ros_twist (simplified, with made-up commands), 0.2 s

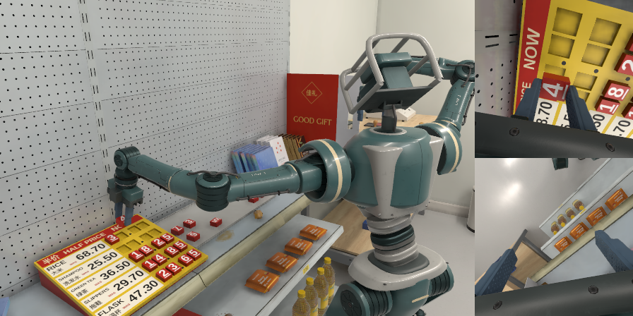R 347 -230 1262, 0 0 -100, 0 100 0, 110. L 324 749 1049, 18 16 -97, -83 -50 -24, 35. Base. Camera -777 798 1561, 89 -35 -30, -38 -92 -4

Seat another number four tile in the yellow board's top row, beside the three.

right_twist: {linear: {x: 0.000, y: 0.000, z: 0.000}, angular: {x: 0.00, y: 0.00, z: 0.00}}
right_gripper: {position: 0.110}
left_twist: {linear: {x: -0.029, y: 0.078, z: -0.010}, angular: {x: 0.03, y: -0.02, z: 0.02}}
left_gripper: {position: 0.025}
cmd_vel: {linear: {x: 0.000, y: 0.000}, angular: {z: 0.00}}
